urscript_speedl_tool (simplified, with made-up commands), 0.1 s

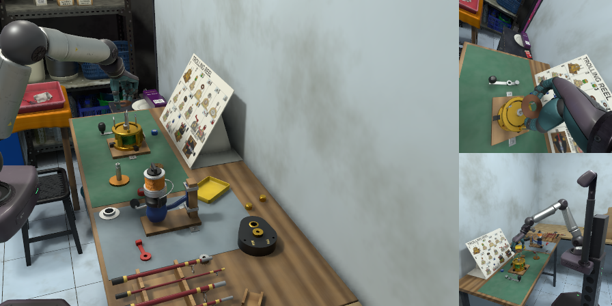R -349 618 1474, 1 100 -1, 24 1 97, 52, tips 15 13 125, 24 80 126, 6 80 125, -10 43 56, -22 41 51. Base. Camera 794, 1 48 88, 100 -3 0

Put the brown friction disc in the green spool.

speedl(in_tool([0.003, -0.003, 0.054, 0.00, 0.00, 0.00]), a=5)
rq_move(155)
set_thumb([0.000, 0.000, 0.000])
set_index([0.000, 0.000, 0.000])
set_middle([0.000, 0.000, 0.000])
set_ring([0.000, 0.000, 0.000])
set_little([0.000, 0.000, 0.000])
set_base([0.000, 0.000, 0.00])
